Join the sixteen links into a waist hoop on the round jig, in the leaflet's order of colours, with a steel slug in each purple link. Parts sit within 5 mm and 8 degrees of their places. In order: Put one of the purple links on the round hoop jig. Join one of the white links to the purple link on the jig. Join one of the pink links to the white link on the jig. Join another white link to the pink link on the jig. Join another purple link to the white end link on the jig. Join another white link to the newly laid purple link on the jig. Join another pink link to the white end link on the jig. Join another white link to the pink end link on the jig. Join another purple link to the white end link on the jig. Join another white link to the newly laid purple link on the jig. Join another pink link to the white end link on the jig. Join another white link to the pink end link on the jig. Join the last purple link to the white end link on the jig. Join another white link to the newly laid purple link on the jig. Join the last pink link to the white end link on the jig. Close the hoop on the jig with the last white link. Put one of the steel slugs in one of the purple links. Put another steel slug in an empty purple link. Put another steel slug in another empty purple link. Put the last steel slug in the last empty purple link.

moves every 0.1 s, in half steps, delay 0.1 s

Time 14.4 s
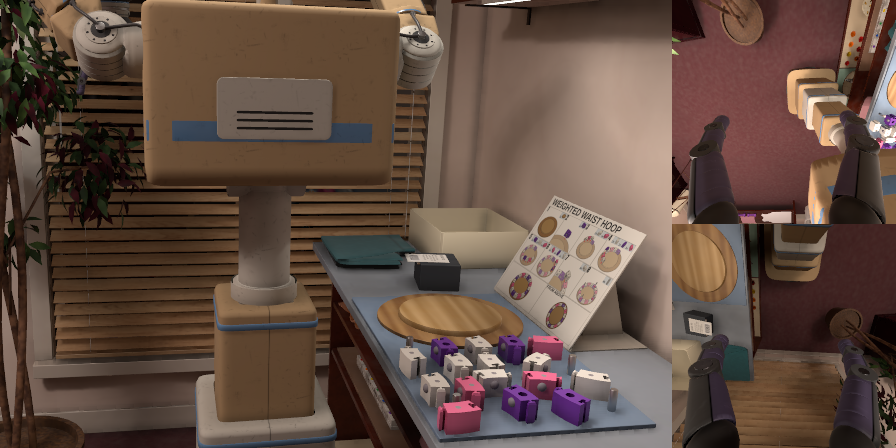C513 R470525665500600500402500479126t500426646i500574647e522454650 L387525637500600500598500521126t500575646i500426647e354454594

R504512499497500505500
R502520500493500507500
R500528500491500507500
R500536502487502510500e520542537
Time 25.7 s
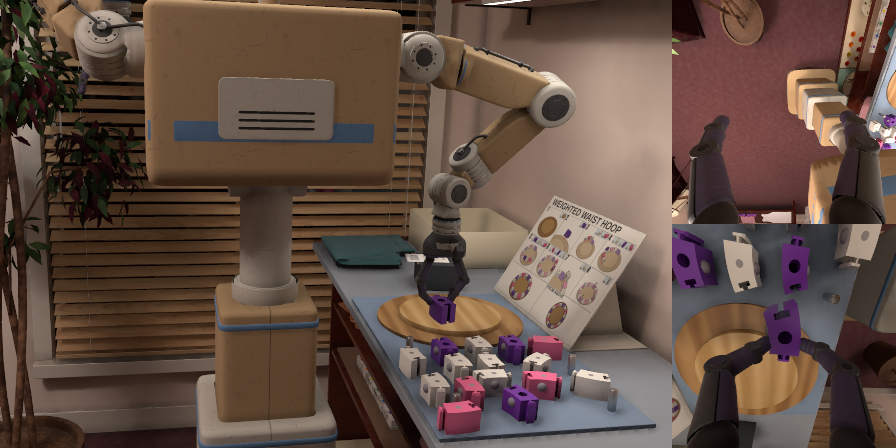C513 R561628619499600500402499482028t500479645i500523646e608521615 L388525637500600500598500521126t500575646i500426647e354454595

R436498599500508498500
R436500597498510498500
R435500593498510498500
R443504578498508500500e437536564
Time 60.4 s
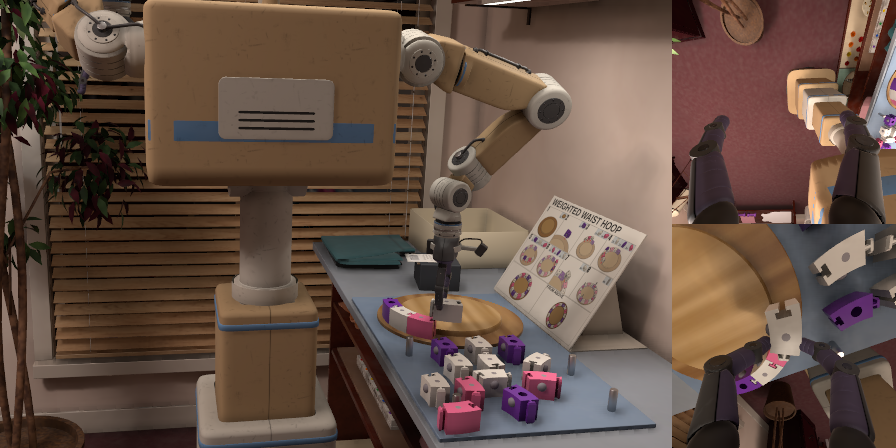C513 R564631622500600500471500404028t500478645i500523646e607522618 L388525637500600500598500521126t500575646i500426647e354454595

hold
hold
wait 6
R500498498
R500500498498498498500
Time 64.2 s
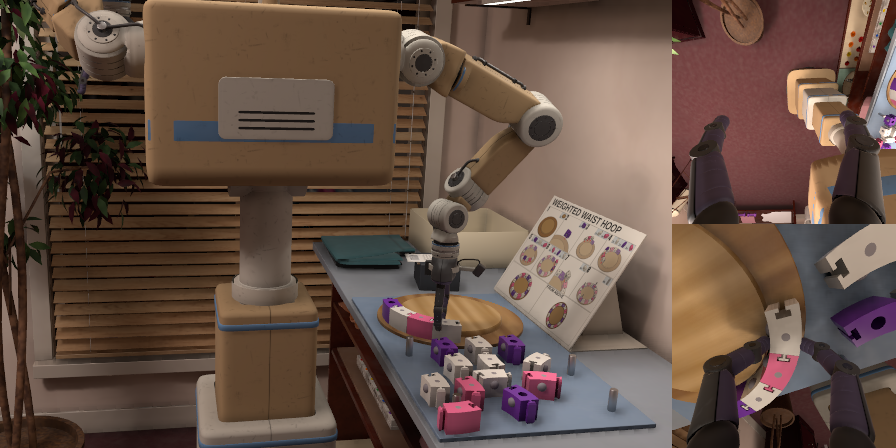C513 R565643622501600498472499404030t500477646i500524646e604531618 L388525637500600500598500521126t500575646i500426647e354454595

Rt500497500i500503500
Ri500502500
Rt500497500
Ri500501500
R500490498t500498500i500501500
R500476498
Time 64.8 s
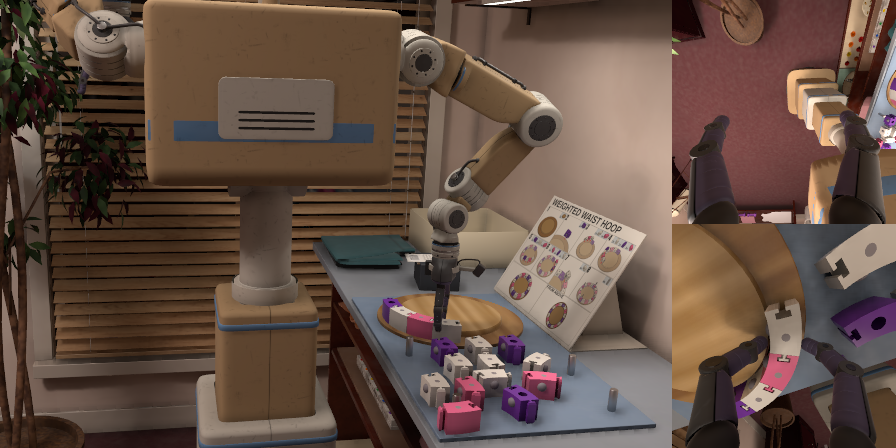C513 R565643622501600498472499404039t500473646i500528646e604531618 L388525637500600500598500521126t500575646i500426647e354454595

R501458492500502500500t500499500
R505442479500506500500
R513442455502516500500
R522466420500526500500
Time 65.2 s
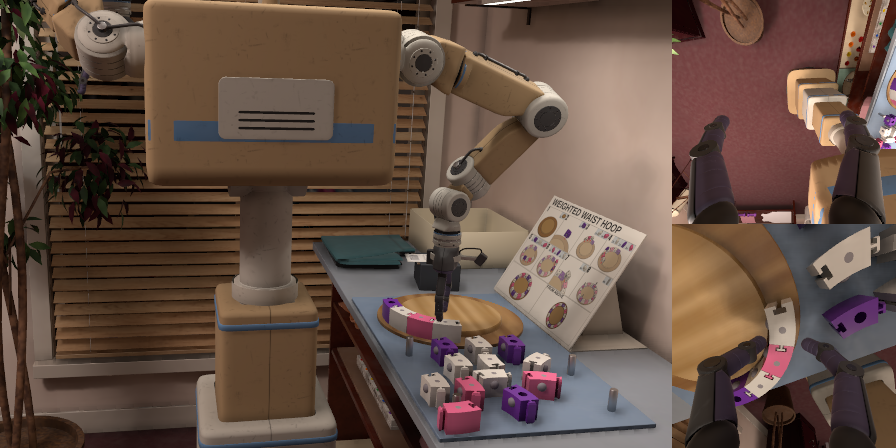C513 R565635620501600499470499405041t500471646i500528646e607524618 L388525637500600500598500521126t500575646i500426647e354454595

R530484392500534502500
R537494383502538502500
R542496378502540500500
R542496378502540500500
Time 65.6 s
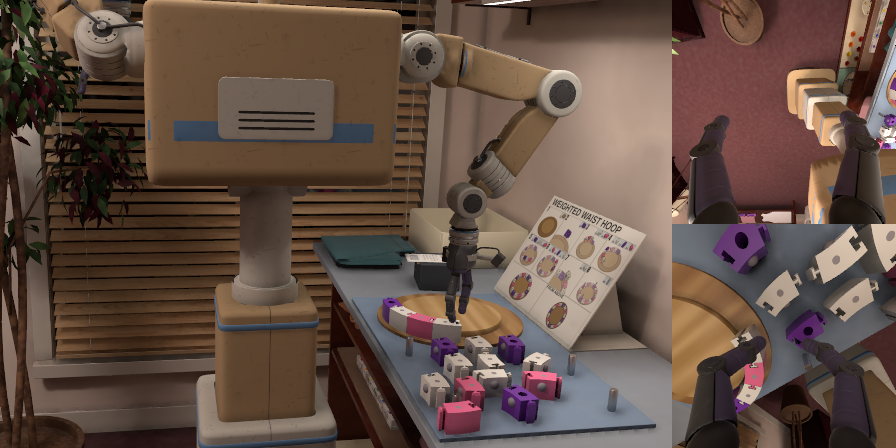C513 R571630600500600498448499414041t500471646i500529646e610517612 L388525636500600500598500521126t500575646i500426647e354454595

R540498377502540500500
R538498379502540500500e493540455
R538498377502540500500
R538498377502540500500
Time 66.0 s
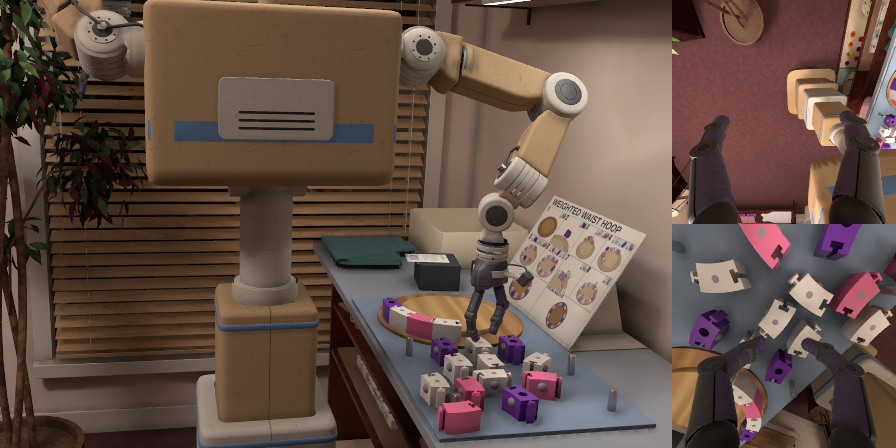C513 R580630573500600499425499434041t500471646i500529646e610522603 L388525637500600500598500521126t500575646i500426647e354454595

R536500379502540498500
R535502383502538498500
R528510403500532498500
R518526432500522498500
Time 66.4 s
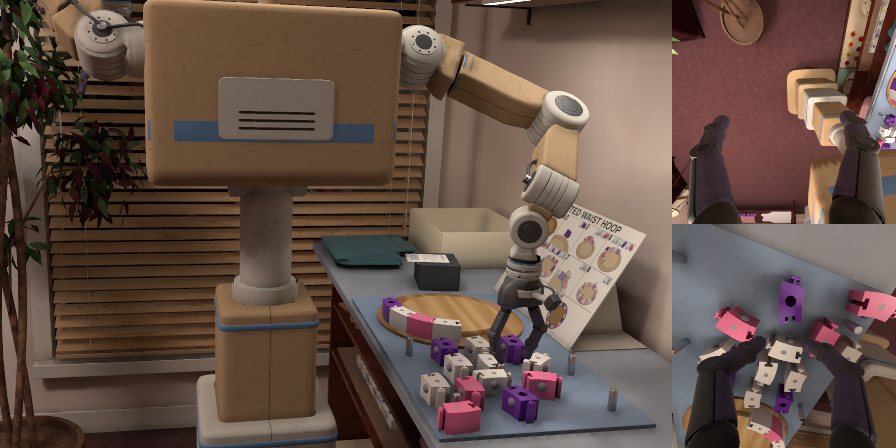C513 R587630551499600500410499456041t500471646i500529646e606530588 L388525637500600500598500521126t500575646i500426647e354454595

R509532464500510498500
R504520487500504498500
hold
hold
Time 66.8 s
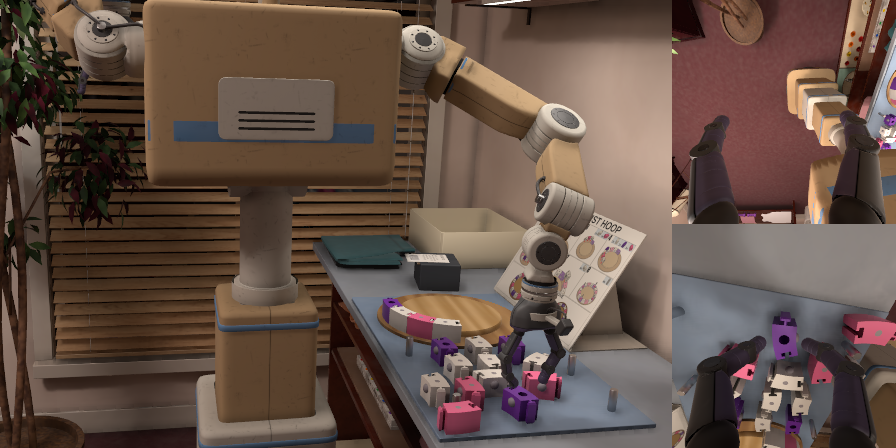C513 R591636538500600501405500469041t500471646i500529646e602535580 L388525636500600500598500521126t500575646i500426647e354454595

hold
hold
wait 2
R500500500
hold
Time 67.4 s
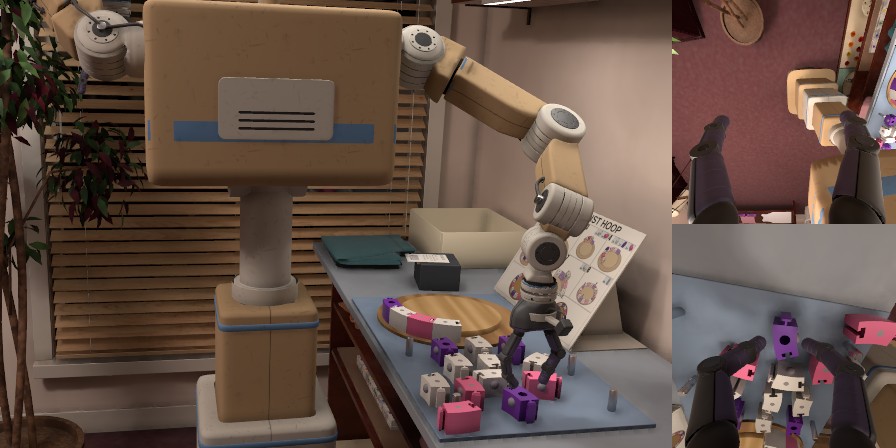C513 R591636538500600500405500469041t500471646i500529646e602535580 L388525636500600500598500521126t500575646i500426647e354454595

R498498500
hold
hold
R500504498
R498512498500498500500
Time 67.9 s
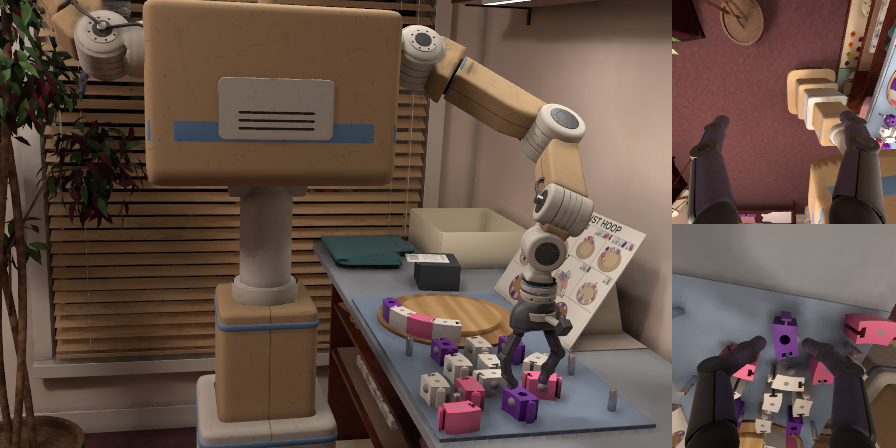C513 R591636539500600500405500469041t500471646i500529646e602535580 L388525636500600500598500521126t500575646i500426647e354454595

R496520499
R498526498
R498526498
R498524500t500505500i500495500
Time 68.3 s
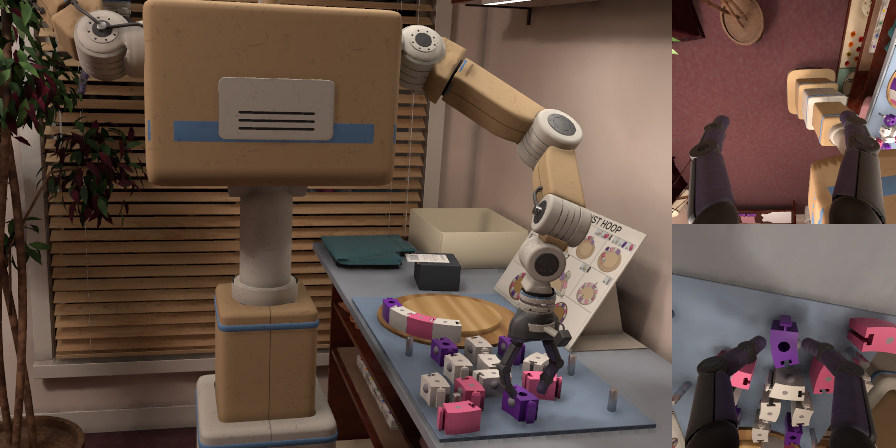C513 R591641538500600500405500468041t500471646i500529646e601537579 L388525636500600500598500521126t500575646i500426647e354454595

R500514498t500510500
R500506498t500504500
Rt500499500i500495500
Rt500511496i500481494
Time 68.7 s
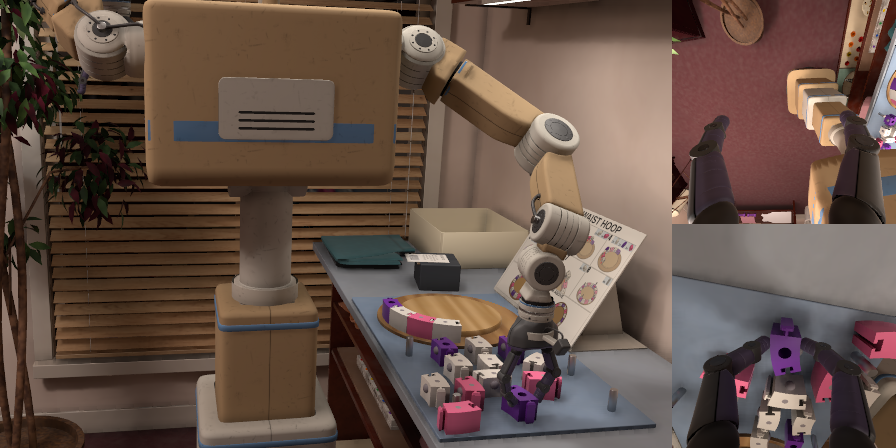C513 R591644538500600500405500468033t500476646i500525647e599539578 L388525636500600500598500521126t500575646i500426647e354454595

Rt500525490i500465484
Rt500535482i500455472
R500494500
R500482500t500533483i500455473
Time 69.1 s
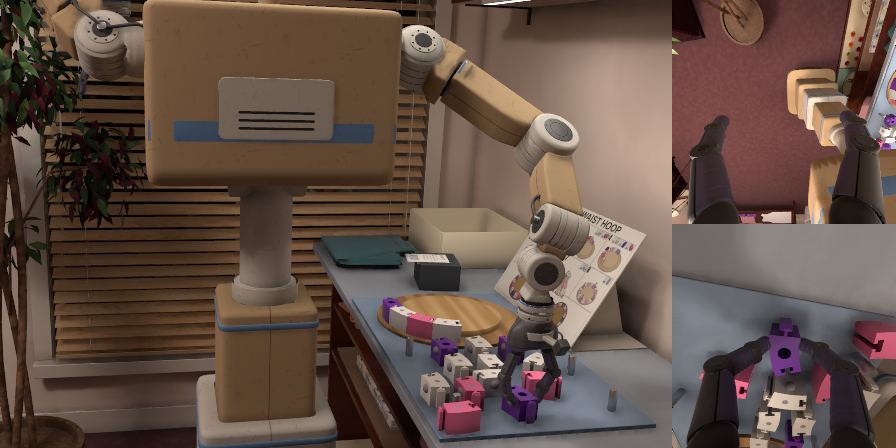C513 R591645538500600500405500468028t500478645i500522646e599539578 L388525636500600500598500521126t500575646i500426647e354454595

R498466498t500532484
R498442498
R498426502500502500500
R497438519500512500500
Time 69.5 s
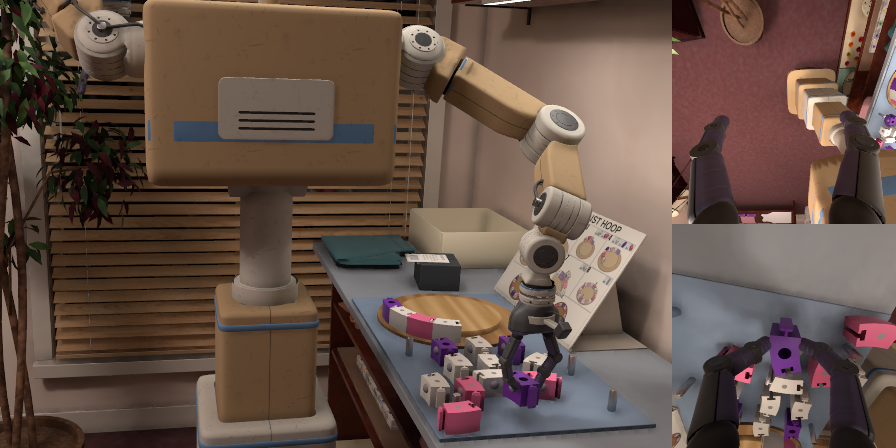C513 R591635538500600500405500468028t500479645i500523646e602536580 L388525636500600500598500521126t500575646i500426647e354454595

R494460539502524500500
R490482566502542502500e518478550
R486492591502556502500
R484498606500566500500
